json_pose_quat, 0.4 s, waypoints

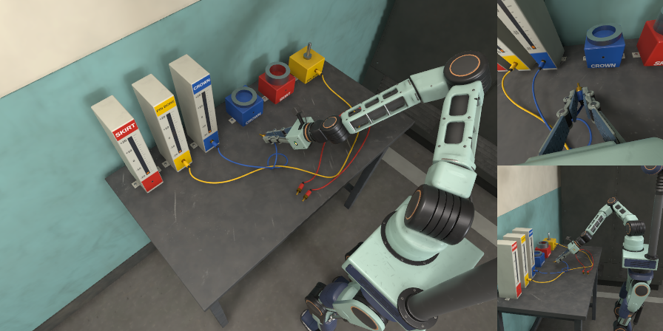R 580 -32 77, 73 23 -65, 31 -95 0, 13. Base. Camera 83 504 1054, 40 -34 -85, -66 -75 -1
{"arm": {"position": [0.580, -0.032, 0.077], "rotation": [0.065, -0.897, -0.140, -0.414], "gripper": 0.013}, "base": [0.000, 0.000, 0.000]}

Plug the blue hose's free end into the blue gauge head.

{"arm": {"position": [0.633, -0.079, 0.068], "rotation": [0.000, -0.908, -0.003, -0.418], "gripper": 0.000}}
